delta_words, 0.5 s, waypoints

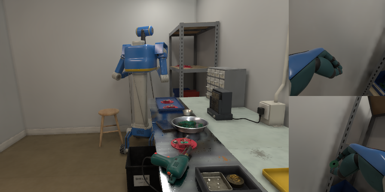R 274 208 2671, 12 71 70, 67 -57 47, 11, tips 14 30 124, 15 68 125, 6 45 63. L 18 235 2694, 76 64 11, 5 10 -99, 0, tips 15 -41 124, 21 -51 125, 4 -49 125. Base. Camera 582, -1 20 98, 100 4 0

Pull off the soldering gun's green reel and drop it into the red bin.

R down 131 close 11t506540479i509456476m500500500 L down 132t501497499i500503499m500500499 B500500500
